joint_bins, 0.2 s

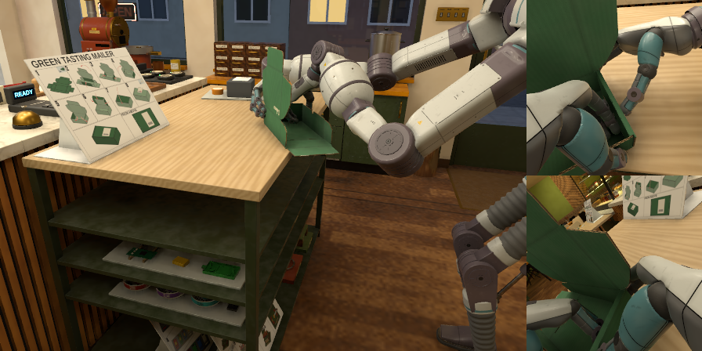R joints 85 20 -39 46 104 -91 -9, 828 -80 921, -69 53 -49, 66 74 -14, 97, tips 22 2 154, 30 119 155, 6 120 155. L joints 69 13 -46 101 25 -97 82, 740 -96 894, -9 -43 -90, -89 -36 26, 27, tips 24 -34 153, 30 -81 155, 6 -81 155. Torso joints 446. Base. Camera 469 1294 1240, 26 -88 -39, -96 -29 1

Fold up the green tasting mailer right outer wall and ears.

134 129 120 132 120 124 155 177 128 126 128 128 128 128 128 128 128 128 128 128 128 128 128 128 24 127 127 128 128 128 128 128 128 128 128 128 128 128
